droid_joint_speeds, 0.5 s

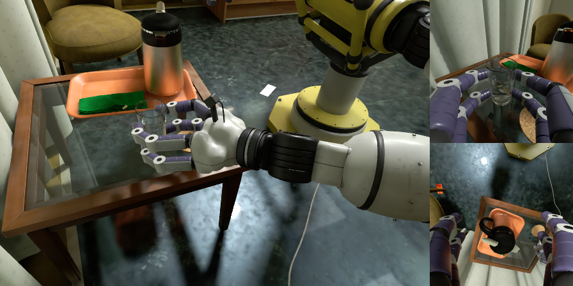R joints 151 11 -96 78 -54 98 136, 728 0 716, 0 0 -100, -37 93 0, 202, tips 29 -117 235, 29 116 235, -29 116 235, -29 -116 235. L joints 110 75 -94 109 -41 13 -145, 920 371 500, 68 -69 -26, -71 -70 -1, 57, tips 29 41 234, 29 -41 234, -29 -38 234, -29 39 234. Torso joints 49. Camera 965 892 960, -26 -67 -70, -95 30 7

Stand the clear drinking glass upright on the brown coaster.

[-0.02, 0.00, -0.01, 0.00, 0.00, -0.01, 0.00, 0.00, 0.000, 0.000, 0.000, 0.000, 0.000, 0.000, 0.000, 0.000, 0.000, 0.000, 0.000, 0.000, -0.17, 0.20, 0.10, 0.32, 0.04, 0.00, -0.13, 0.79, 0.000, 0.000, 0.000, 0.000, 0.000, 0.000, 0.000, 0.000, 0.000, 0.000, 0.000, 0.000, 0.006]
